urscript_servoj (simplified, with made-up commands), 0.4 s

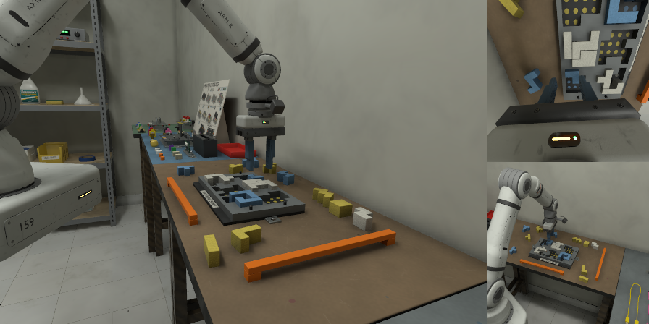R joints -25 35 100 0 45 85, 557 233 59, 1 0 -100, -86 -51 -1, 43. Torso joints 437. Camera 583 -454 221, -9 97 -22, 99 10 2
servoj([-0.4419, 0.6029, 1.7458, -0.0069, 0.7877, 1.4777])
rq_move(155)
set_torso([0.437])

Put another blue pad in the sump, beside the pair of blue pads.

servoj([-0.4970, 0.7314, 1.4723, -0.0046, 0.9318, 1.2086])
